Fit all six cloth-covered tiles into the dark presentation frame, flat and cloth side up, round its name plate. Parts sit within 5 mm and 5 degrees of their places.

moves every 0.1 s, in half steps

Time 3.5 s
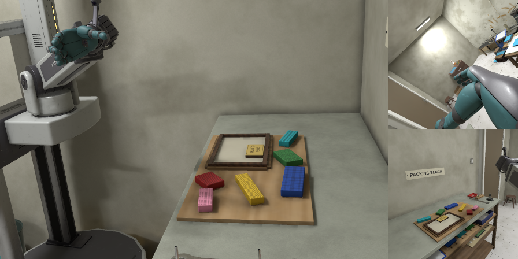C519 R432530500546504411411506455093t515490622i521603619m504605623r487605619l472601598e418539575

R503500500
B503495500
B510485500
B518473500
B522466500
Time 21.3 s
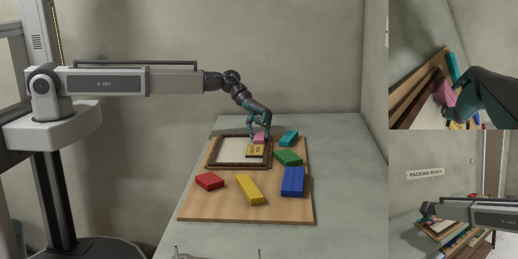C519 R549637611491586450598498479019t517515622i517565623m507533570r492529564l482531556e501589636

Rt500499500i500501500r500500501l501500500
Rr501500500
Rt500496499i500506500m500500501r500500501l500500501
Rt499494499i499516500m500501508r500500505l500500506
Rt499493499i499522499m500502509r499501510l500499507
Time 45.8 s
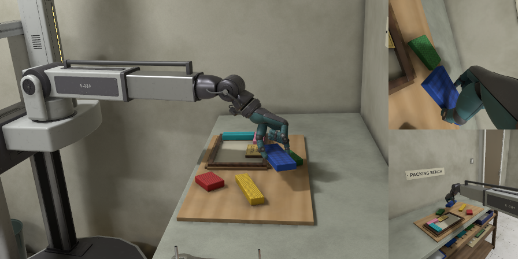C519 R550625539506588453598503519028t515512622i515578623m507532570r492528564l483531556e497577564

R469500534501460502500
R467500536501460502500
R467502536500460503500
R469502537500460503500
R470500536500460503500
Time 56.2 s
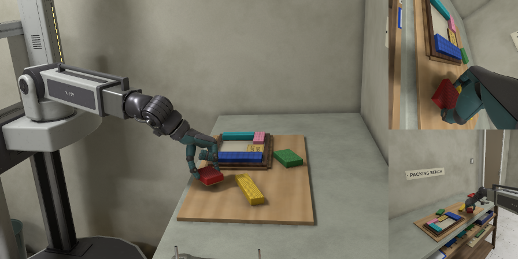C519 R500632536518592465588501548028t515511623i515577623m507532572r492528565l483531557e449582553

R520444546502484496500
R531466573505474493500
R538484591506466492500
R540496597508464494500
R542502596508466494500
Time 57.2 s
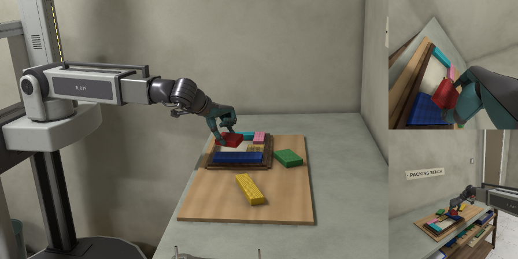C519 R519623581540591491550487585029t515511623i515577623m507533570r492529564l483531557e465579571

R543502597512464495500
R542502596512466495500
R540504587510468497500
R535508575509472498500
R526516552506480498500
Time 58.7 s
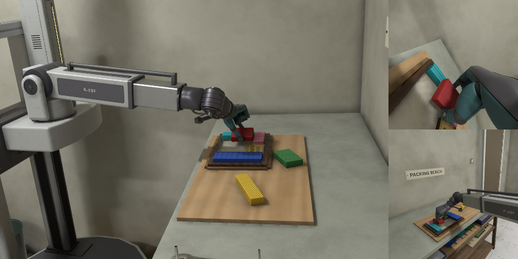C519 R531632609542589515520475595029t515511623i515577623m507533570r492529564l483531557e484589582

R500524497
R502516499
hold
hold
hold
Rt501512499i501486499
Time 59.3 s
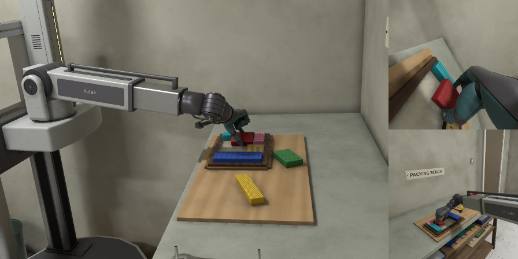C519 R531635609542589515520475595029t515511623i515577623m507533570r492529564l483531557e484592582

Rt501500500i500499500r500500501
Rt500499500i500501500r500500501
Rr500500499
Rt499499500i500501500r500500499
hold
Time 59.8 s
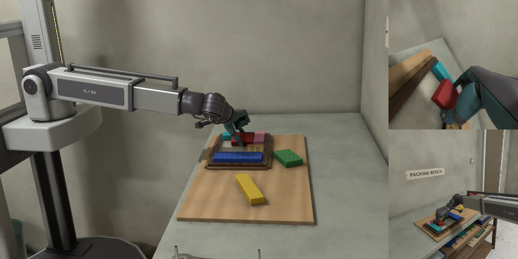C519 R531635609542589515520475595033t515509623i515580623m507533570r493529565l483531557e484592582

Rt499495500i500504500m500500501r500500501
Rt500494499i500509499m500501508r499500503l499501504
Rt500496499i500509499m500501511r499499506l499500508
Rm500502511r499501509l499500510
Rm499503508l500500506
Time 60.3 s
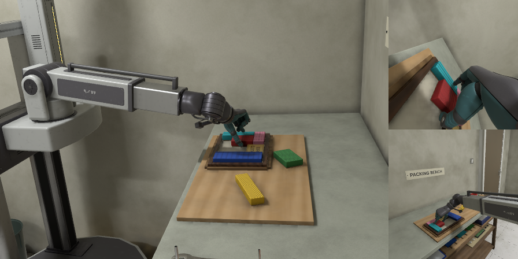C519 R531635609542589515520475595043t515504622i515589622m507534582r492529573l482531565e484592582

Ri500502500m499502506r500502505
Rm500502504l500501502
Rr500501503l500501504
hold
hold
R500488500496502501500
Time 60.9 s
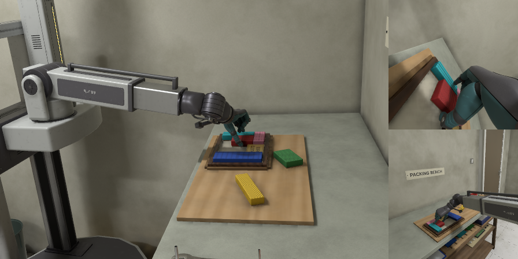C519 R531635609542589514520475595045t515504622i515591622m507536586r492531578l482532570e484592582

R500470500490502503500
R500454487485508504500t500501500
R499448464483518504500t500506500i500494501m500499499r500500499
R498458439485528504500t500501500i500499500m499500500r500501500
R497478416490534503500t500503500i500497500
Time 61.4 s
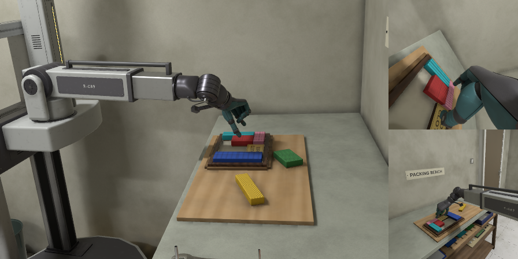C519 R530625600539592497535488593040t515507622i515588622m506536586r492531578l482532570e481580583

R498492402493538501500t500502500i500497500m500500501
R495498399493538501500
R497500400494538500500t500502500i499496501
R498500399494538500500t500502500
R497502398493540501500t500502500i500496500
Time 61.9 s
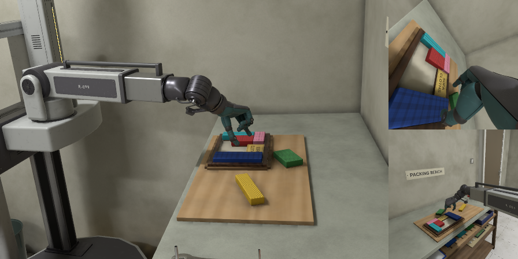C519 R529624573535591480564492577035t515510622i515583623m506536587r492532578l482532570e474578571

R497500398494540502500t500502500
R498500399494538502500t500503500
R498500399494538502500t500503500
R498502399494540502500i500499500
R498500396494540502500t500504500i500494501m500500499r500499498l501500500
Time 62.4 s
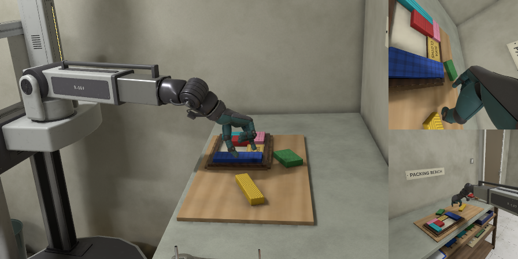C519 R528624547523591466586497550029t515514622i515580623m506536587r492532578l482532570e472577560

R500500398494538502500t500501500i500500501m500501500r500499500l500500501
R500502398494540502500
R498508405495538504500l500500501
R499518412495534504500
R501530436497524503500
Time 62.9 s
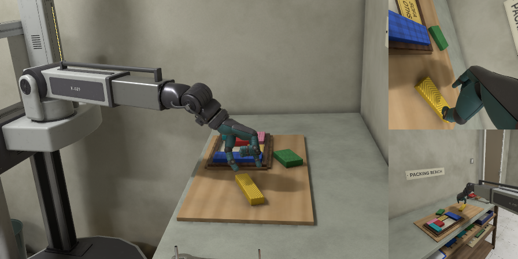C519 R527626522508590457598501521029t515514622i515580623m506537587r492531579l482532571e475578549

R501538467m500499500
R501534492
R500518500
hold
hold
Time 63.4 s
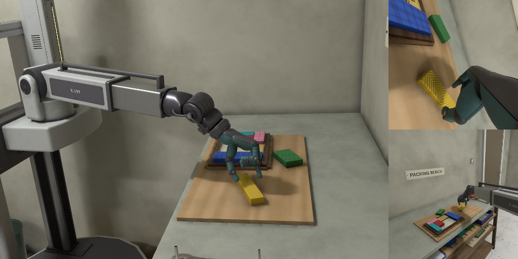C519 R527632520507590457598501518029t515514622i515580623m506536587r492531579l482532571e476583547

R500516500
R501530502499500498500
R501536502
R501530502
R500518500
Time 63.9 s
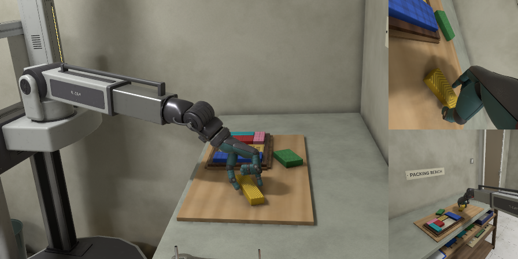C519 R527638520508590456598500518029t515514622i515580623m506536587r492531579l482532571e476588547

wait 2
Rt501501500i500503500
Rt501505500i499500500
R502502499
Ri500499500
Ri500499500
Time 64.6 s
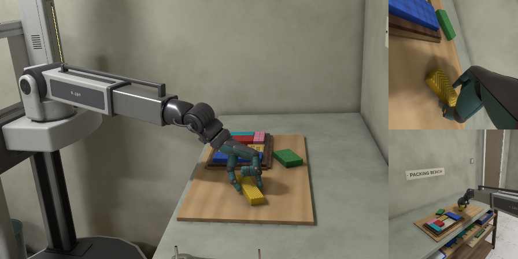C519 R527639520508590456598500518024t516519622i515580623m506536587r492531579l482532571e476589547

hold
Rt499497500i500503500
Rt500503499i501497500m500500498r500500498l501500499
Rt499498500i500502500m500501500r500500499l501500500
Rt500502500i500498500
Rt500503501i500498500m500500501
Rt500503500i500498500
Rt500503500i500498500
Rt500504500
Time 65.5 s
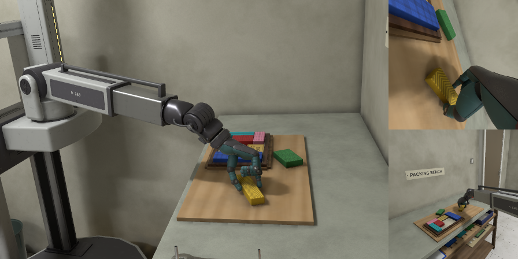C519 R527639520508590456598500518021t515521622i515578623m507536587r492531578l482532570e476589547

hold
Rt500504500
Rt500504500
Rt500504500
Rt500504500
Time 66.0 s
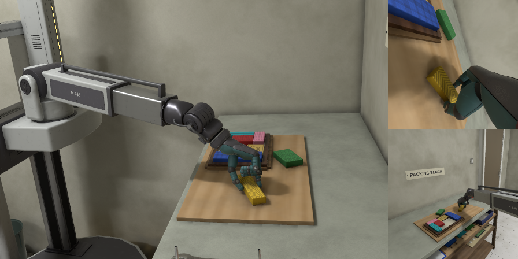C519 R527639520508590456598500518016t515526622i515578623m507536587r492531578l482532570e476589547

Rt500502499i500502500
Rt500509497i500493500m500499498r500500497l500500499
Rt501516494i501483498m500498496r500499496l501499496
Rt502519493i502479498m500498496r500499496l502499496
Rm500498496r500499496l502499496
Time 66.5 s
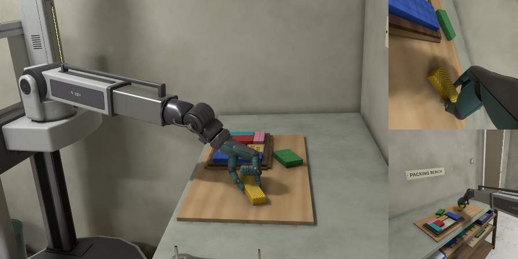C519 R527639520508590456598500518011t515529621i515576623m507535584r492530575l483531567e476589547

R500498500t502524492i502477496m500498496r500499496l502500496
Rm500498496r500499496l501499496
Rm500499496r500499496l501499496
Ri503477496m500499496r500499496l501499496
Rm500499496r500499496
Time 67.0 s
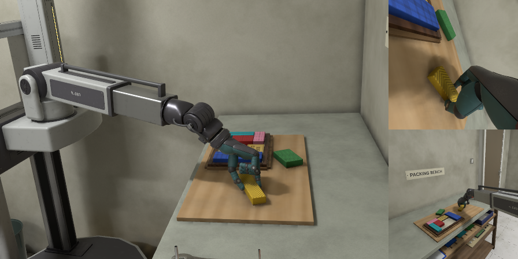C519 R527639520508590456598500518010t515529622i514576623m507532578r492529570l484530561e476589547

Rm500499496r500499496
R500498500m500499496r500499496l500501499
R500482500
R500462500m500500497r500500497l500501499
R499440511498502501500
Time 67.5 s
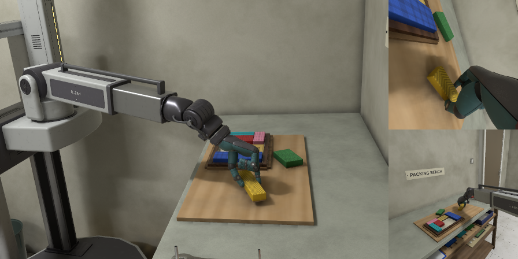C519 R527635520508590456598501518009t515529622i515576623m507531573r492528566l483530558e475586547

R498430525500504503500
R494444558500508503500m500501498r499501498l500500499
R490466587500512503500
R487486605500514503500
R487496608501514504500
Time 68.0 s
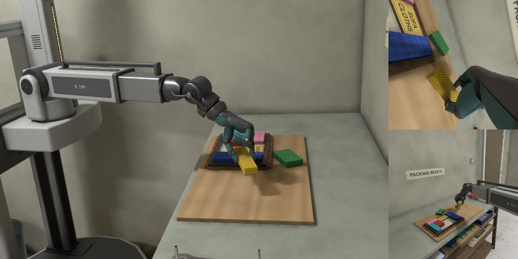C519 R525623537502589455599503510010t515529622i515576623m507532570r492529565l483531556e474575565

R488502610500514506500
R488502610500516506500
R487502608501516504500
R487500611501514504500
R487500611502514506500
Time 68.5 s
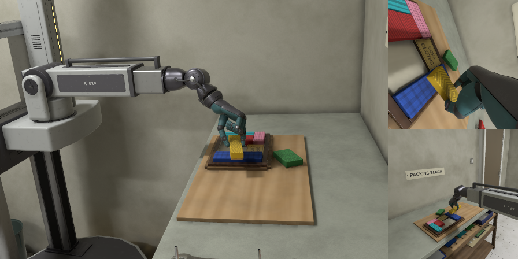C519 R521623566493589455600507497010t515529622i515576623m507532570r492529565l483531556e472575592

R488500610502514506500
R487500608502516506500
R487502605501514504500
R488506594501512504500
R491512579501510504500
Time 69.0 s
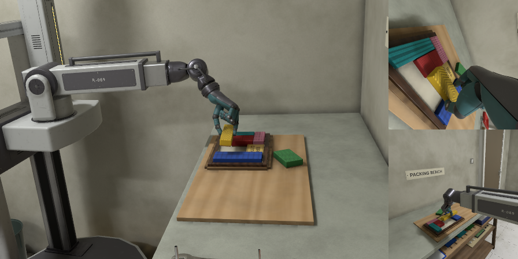C519 R517624594484589457598510484010t515529622i515576623m507532570r492529565l483531556e472574617

R495522549503508503500
R498530523
R501522504
hold
hold
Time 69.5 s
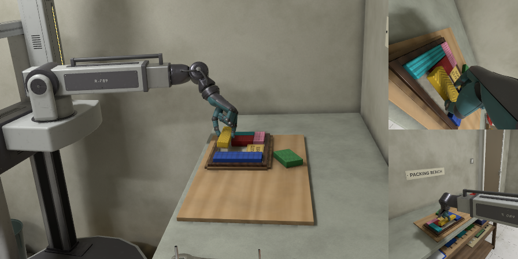C519 R516629601481589459597512481010t515529622i515576623m507532570r492529565l483531556e473578623

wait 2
R500500497
hold
R502500496
hold
R500500497
hold
R499502498498500501500
R496508501496500501500
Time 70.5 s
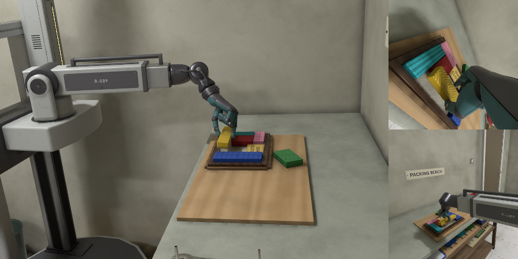C519 R516629600481589458597512481010t515529622i515576623m507532570r492529565l483531556e473578623

R491514502496500501500
R491522502497500500500
R497526500
R502528499
R500526497
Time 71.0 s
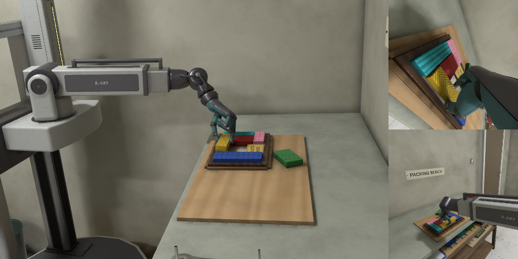C519 R515634601481588456597512481010t515529622i515576623m507532570r492529565l483531556e471583624

R500516497
R500506497
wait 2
Rt501518494i502482497r500500499
Rt500506499i500494500
Rt500499500i500501500r499500500
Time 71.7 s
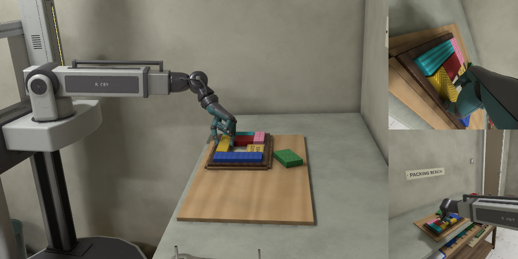C519 R514637601481588456597512481011t515529622i515577623m507532570r492529564l483531556e471585624

Rr499500500
Rt500499500r500501500
Ri500501500r501500500
Rt500498500i500503500
Rt500491499i500506500m500501505r500500503l500500503
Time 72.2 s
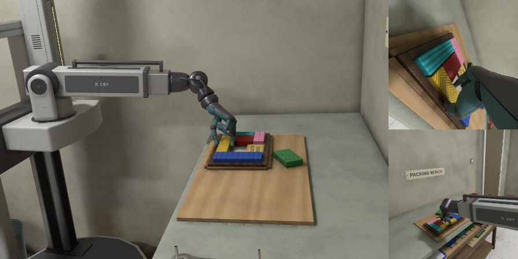C519 R514637601481588456597512481015t515526623i515580623m507532570r492529565l483531556e471585624

Rt500486499i500507499m500502509l500500508
Rm500502509r499502509l500500507
Ri500502500m499503509l500501509
Rt500497500i500499500m499502508r499501506
Ri500497500m500501506r500501503l500501505
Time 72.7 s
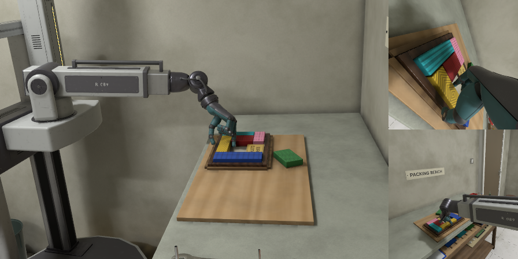C519 R514637601481588456597512481032t515513622i515585623m506535583r491531575l482531567e471585624

Ri500497500m500501504r500501503l500502504
Rl500501502
Rl500501502
R502496499m500500501l500500502
R502482499500498497500
R503464497499498496500t500499500i500501500
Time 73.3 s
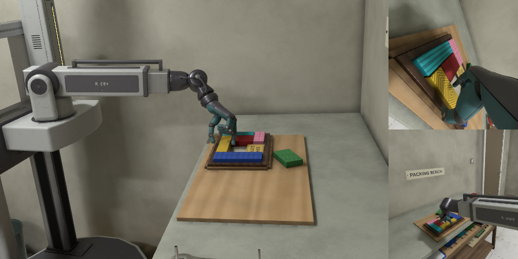C519 R515634601482588456598510482032t515513622i515583623m506536587r491532578l482532570e471584624

R517452486499494493500t500495500i500504500
R538450470498488491500t500492500i500507499
R560464454499482493500
R578484444500480494500
R587496439500478494500t500499500
